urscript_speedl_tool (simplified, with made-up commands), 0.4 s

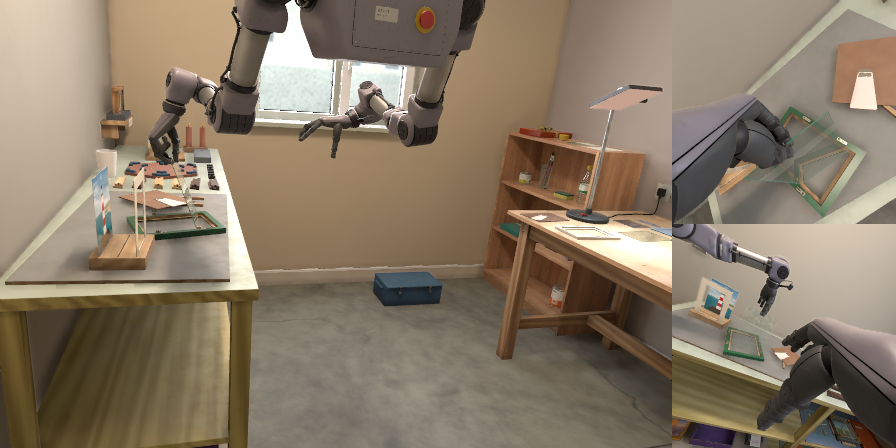R -40 234 1640, -40 89 -21, -90 -42 -7, 96, tips 15 -12 123, 26 105 124, 5 106 125, -16 106 122, -40 102 103. L -458 280 1464, 36 93 8, 92 -37 14, 0, tips 15 -43 124, 21 -54 125, 5 -53 125, -12 -43 55, -28 -40 50. Base. Camera 496, 2 29 96, 100 -8 0

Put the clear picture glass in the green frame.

right: speedl(in_tool([0.000, 0.000, 0.000, 0.00, 0.00, 0.00]), a=5)
right: rq_move(0)
right: set_thumb([0.000, 0.000, 0.000])
right: set_index([0.000, 0.000, 0.000])
right: set_middle([0.000, 0.000, 0.000])
right: set_ring([0.000, 0.000, 0.000])
right: set_little([0.000, 0.000, 0.000])
left: speedl(in_tool([-0.020, 0.045, 0.021, 0.02, 0.19, -0.50]), a=5)
left: rq_move(255)
left: set_thumb([0.000, 0.000, 0.000])
left: set_index([0.000, 0.000, 0.000])
left: set_middle([0.000, 0.000, 0.000])
left: set_ring([0.000, 0.000, 0.000])
left: set_little([0.000, 0.000, 0.000])
set_base([0.000, 0.000, 0.000])
